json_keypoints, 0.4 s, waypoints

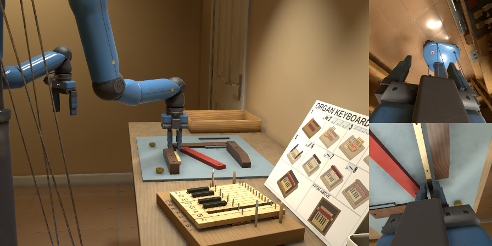R 483 -238 885, 0 0 -100, -69 72 0, 22. L 345 216 985, 0 0 -100, 0 -100 0, 94. Base. Camera -713 -1118 1300, 80 56 -21, 58 -82 2
{"right": {"points": [482.7, -238.1, 1005.2, 497.1, -253.5, 885.2, 468.1, -223.5, 885.1]}, "left": {"points": [344.6, 216.1, 1105.0, 344.5, 159.1, 985.0, 344.5, 273.1, 985.0]}, "base": [0.0, 0.0, 0.000]}

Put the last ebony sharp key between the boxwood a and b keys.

{"right": {"points": [482.4, -238.1, 1005.3, 489.4, -245.7, 885.3, 475.5, -231.3, 885.3]}, "left": {"points": [345.1, 215.5, 1104.5, 345.1, 158.5, 984.5, 345.0, 272.5, 984.5]}, "base": [-0.3, -0.2, 0.000]}
